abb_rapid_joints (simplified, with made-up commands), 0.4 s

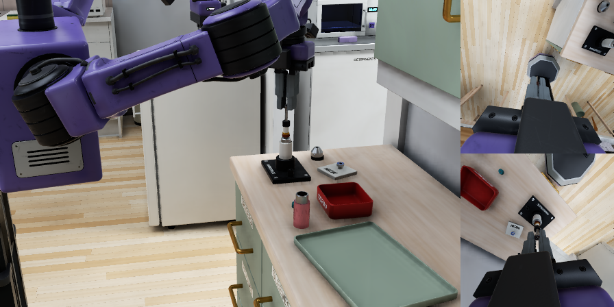R joints 112 27 82 89 -34 -113 -128, 508 -71 153, 0 1 -100, -73 69 0, 11. L joints 152 41 53 114 -15 -101 87, 403 157 216, 0 0 -100, 0 -100 0, 5. Torso joints 775. Base. Camera 90 -1077 467, 26 89 -36, 96 -29 -2
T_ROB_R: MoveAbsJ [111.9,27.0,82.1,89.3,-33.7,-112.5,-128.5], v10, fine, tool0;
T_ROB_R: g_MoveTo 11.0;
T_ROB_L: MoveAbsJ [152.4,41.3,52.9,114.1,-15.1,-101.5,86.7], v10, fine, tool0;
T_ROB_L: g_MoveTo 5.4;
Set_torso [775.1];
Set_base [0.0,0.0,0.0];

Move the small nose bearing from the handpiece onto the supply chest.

T_ROB_R: MoveAbsJ [122.8,24.3,69.0,88.6,-27.8,-102.9,-81.6], v150, fine, tool0;
T_ROB_R: g_MoveTo 0.0;
T_ROB_L: MoveAbsJ [152.4,41.3,52.9,114.3,-15.2,-101.4,86.7], v10, fine, tool0;
T_ROB_L: g_MoveTo 0.0;
Set_base [0.1,0.0,0.0];
